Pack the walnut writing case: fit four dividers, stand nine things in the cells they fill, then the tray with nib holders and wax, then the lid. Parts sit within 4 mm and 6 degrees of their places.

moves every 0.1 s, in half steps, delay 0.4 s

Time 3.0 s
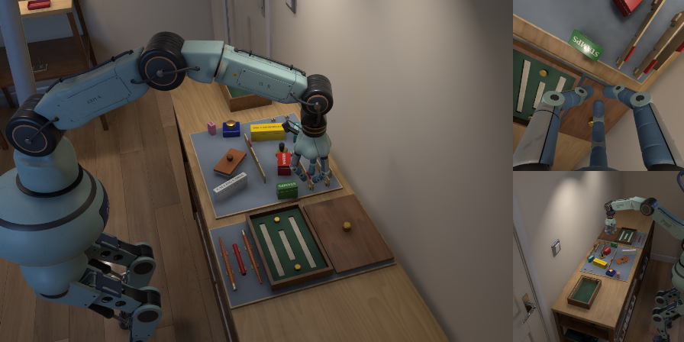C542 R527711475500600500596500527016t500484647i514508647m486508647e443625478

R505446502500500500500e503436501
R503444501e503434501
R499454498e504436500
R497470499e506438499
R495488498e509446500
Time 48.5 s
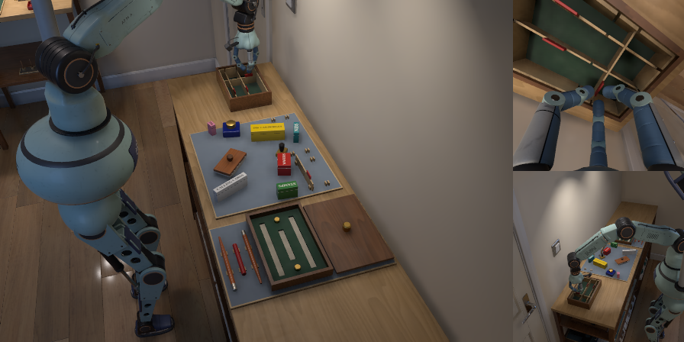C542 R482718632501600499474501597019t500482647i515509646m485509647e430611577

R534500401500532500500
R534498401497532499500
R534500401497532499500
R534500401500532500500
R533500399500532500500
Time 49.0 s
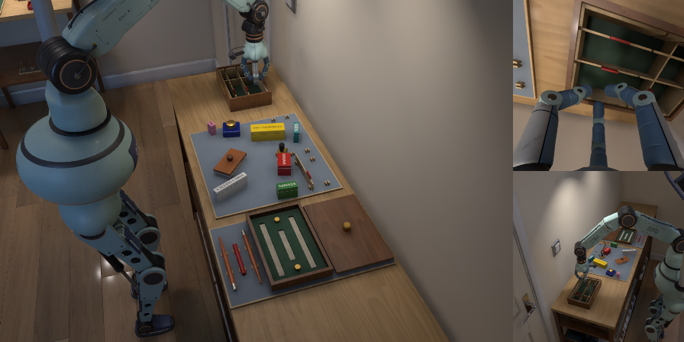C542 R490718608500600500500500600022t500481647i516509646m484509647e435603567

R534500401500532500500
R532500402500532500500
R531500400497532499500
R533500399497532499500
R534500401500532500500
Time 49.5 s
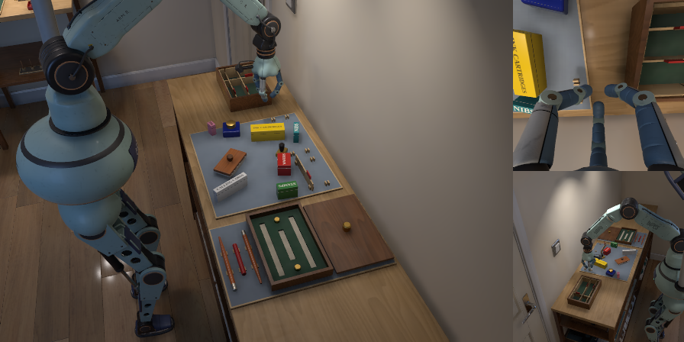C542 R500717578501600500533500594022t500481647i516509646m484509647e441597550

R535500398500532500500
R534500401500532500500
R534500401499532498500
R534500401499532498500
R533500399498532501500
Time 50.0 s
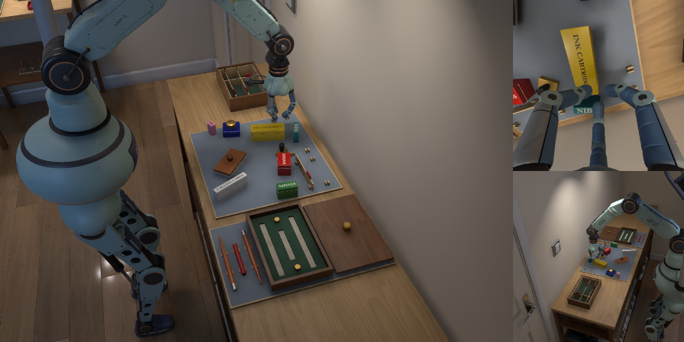C542 R510717551500600500560500580022t500481647i516509646m484509647e446596535

R534500401498532501500
R534500401499532498500
R534500401499532498500
R532502402500530500500
R532506406500530500500
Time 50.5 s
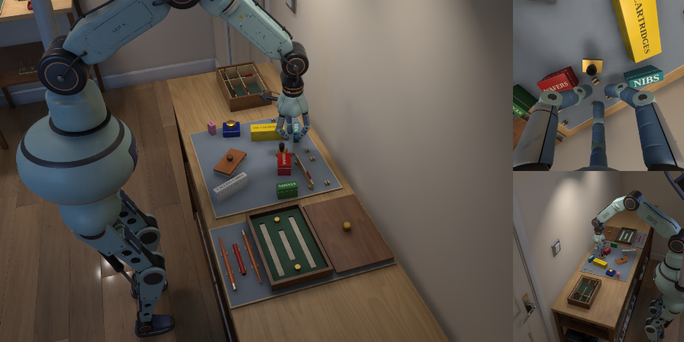C542 R519717523500600500582500558022t500481647i516509646m484509647e451600521

R525514426499524498500
R515520451499516498500
R508514476
R503506494
hold
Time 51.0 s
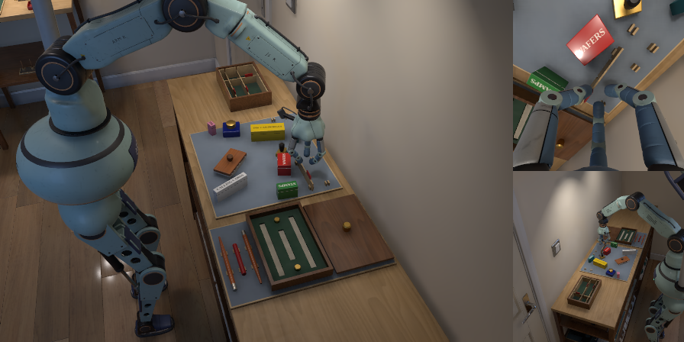C542 R527719498501600500594499534022t500481647i516509646m484509647e455608508

hold
R501512502498500501500
R499526503
R499532503498500501500
R500528500
R500518500
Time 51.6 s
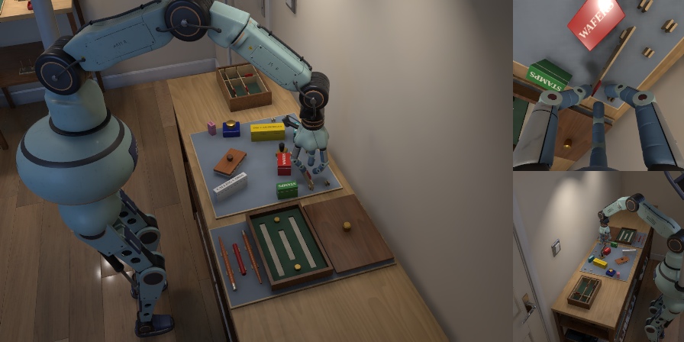C542 R528721495501600500595499530022t500481647i516509646m484509647e455611506

hold
hold
hold
Rt500505500i496498500m504497500
hold
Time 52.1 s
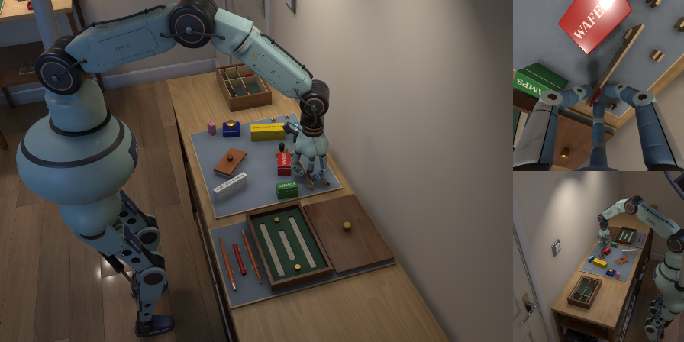C542 R528727495500600498595500530022t500481647i516509646m484509647e457615506

Rt500505500i496498500m504497500
Rt500505500i496498500m505497500
Rt500505500i496498500m505498500
Rt500505500i496498500m505498500
Rt500500499i495497500m501499500
Rt500499500i495497500
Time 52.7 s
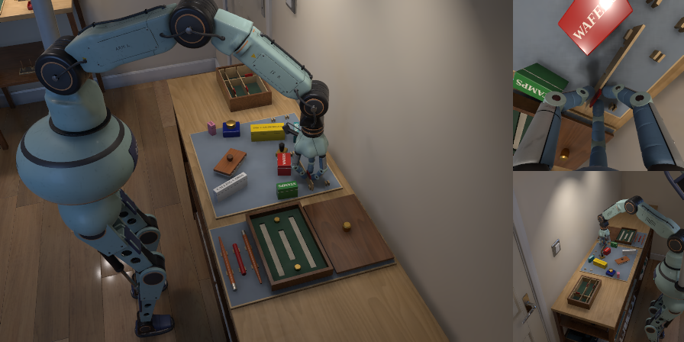C542 R528728495500600498595500530012t500486647i513507647m488507647e457615506

R500500500i495496499
Rt500503499i497498498m504497498
Rt500507496i494496495m508495495
Rt500511495i490494493m513493493
Rt500511495i489493492m512493493
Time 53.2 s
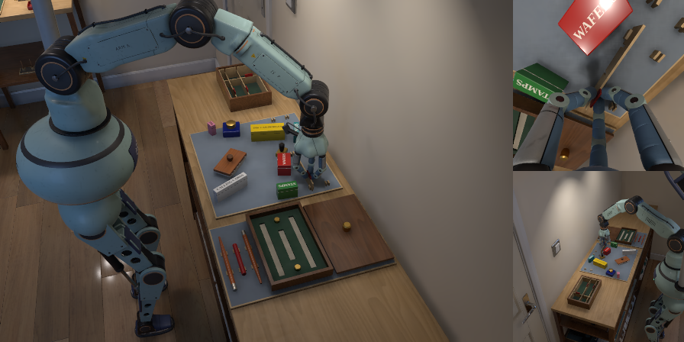C542 R528727495500600498595500530006t500488647i508505647m491506647e457615506

Rm512493493
hold
hold
R500478500
R500458500
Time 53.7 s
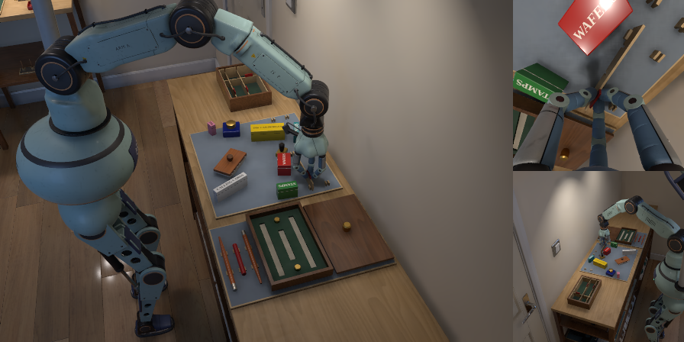C542 R528727495500600498595500530000t500490646i506504646m494504646e457615506

R500446500
R499444503
R494448514500494500500
R488456533500488500500
R479472563500480500500
R470490585501472502500
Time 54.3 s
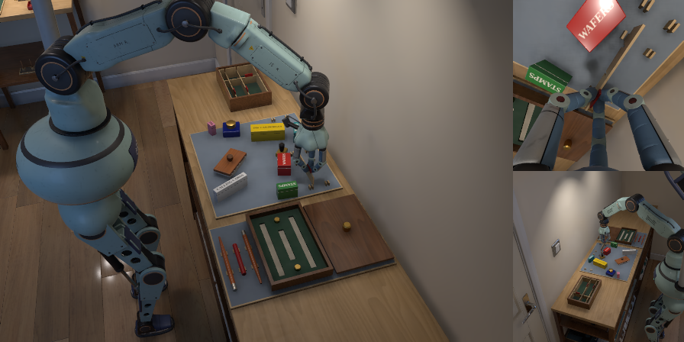C542 R528720495500600498595500530000t500490646i506504646m494504646e455610506

R468498598501466502500
R466498603500464500500
R463500603500466500500
R464500600501466502500
R464500604501466502500
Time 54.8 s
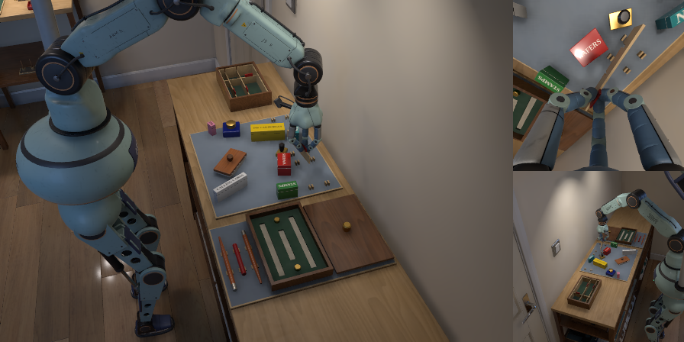C542 R523711510501600499588500547000t500490646i506504646m494504646e450598516

R466500603501466502500
R465500602501466502500
R463500603500464500500
R464500604500464500500
R465500602503466501500
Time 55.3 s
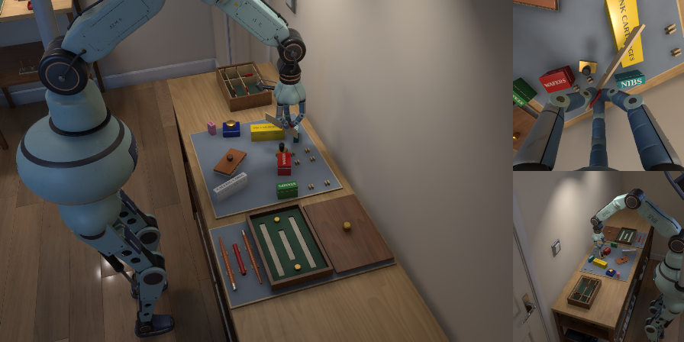C542 R514710536501600498570500571000t500490646i506504646m494504646e446594528

R465500602503466501500
R465500602500466500500
R466500603500466500500
R465500602501466502500
R465500602501466502500
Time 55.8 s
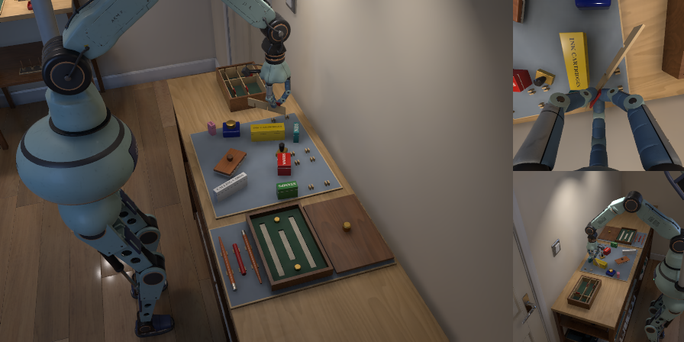C542 R504711567501600499540501591000t500490646i506504646m494504646e440592545

R466500603502464499500
R466500603502464499500
R465500602500466500500
R466502599500466500500
R468504595503468501500
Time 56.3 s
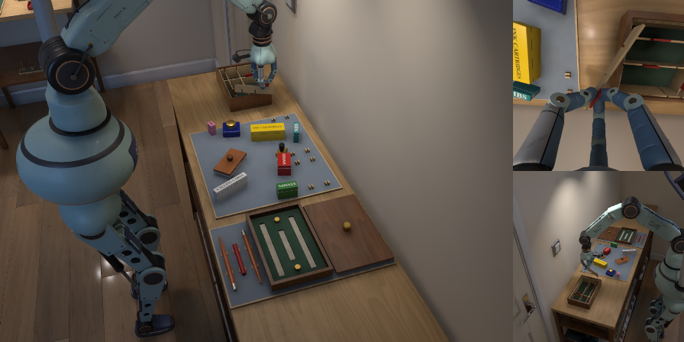C542 R495710593501600499512501599000t500490646i506504646m494504646e436595556

R474512579501474502500
R480518558500480500500
R490514532
R497504511
hold
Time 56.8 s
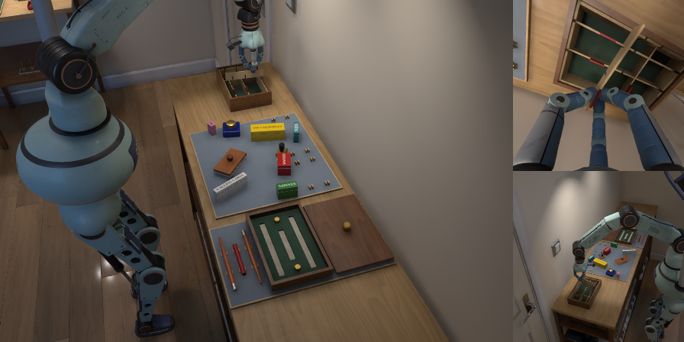C542 R486711620502600499479501598000t500490646i506504646m494504646e431602570

hold
R502504499497500504500
R504510498495502507500
R503512501497502506500
R503510501
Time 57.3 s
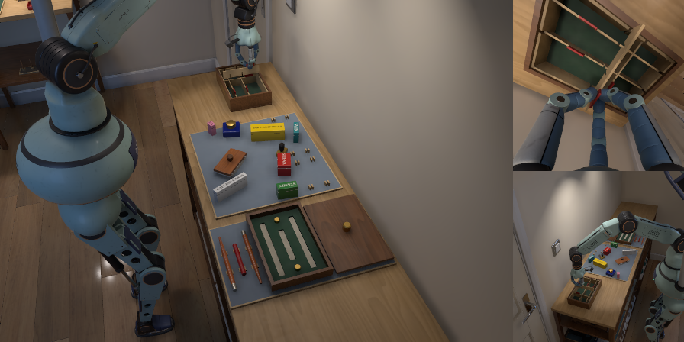C542 R483713629502600499471501596000t500490646i506504646m494504646e430606575

R499508498
R500506500
hold
R503502501499500498500
R499500498501500493500
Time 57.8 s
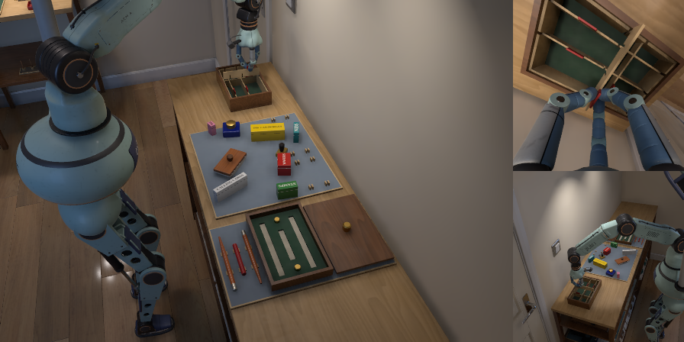C542 R483716628498600497471503596000t500490646i506504646m494504646e431610576

R495500498503500489500
R495500498504500491500
R497502499501500493500
R500504500
R500506500
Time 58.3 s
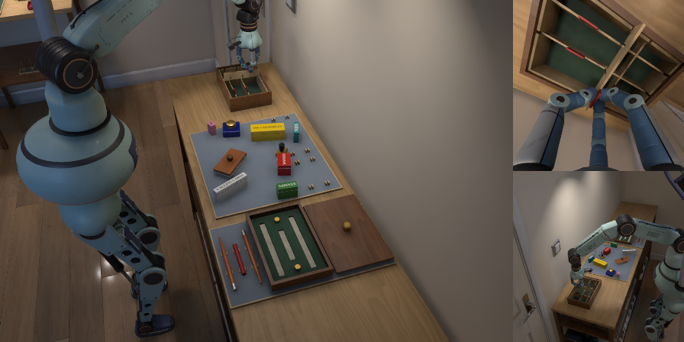C542 R483717628501600497472503596000t500490646i506504646m494504646e430608576

R500506500499500503500
R502506499500500504500
R502504499500500504500
hold
hold
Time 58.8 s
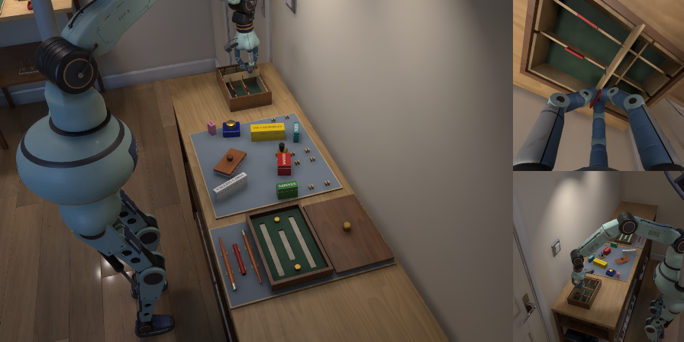C542 R483717628506600498472503596000t500490646i506504646m494504646e429607576

R498506501499500498500
R499514503498500496500
R501520502498500496500
R500522500
R500524500
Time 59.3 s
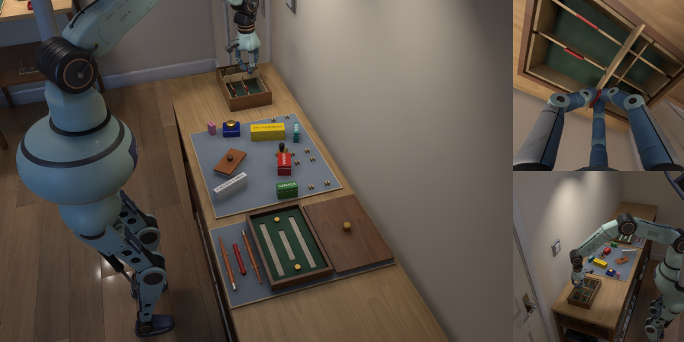C542 R483718628503600498472503596000t500490646i506504646m494504646e430609576

R500524500
R500524500
R500522500
R500514500
hold
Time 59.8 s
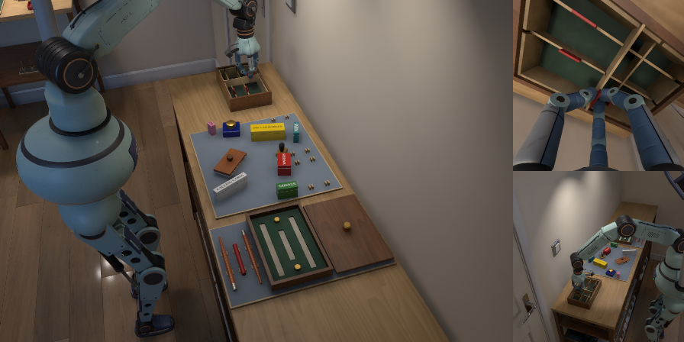C542 R483723628505600497472504596000t500490646i506504646m494504646e431612578

hold
hold
Rt500505498i495496497m506496497
Rt500500499i499500500m501500500
Rt500498500i502501500m498501500
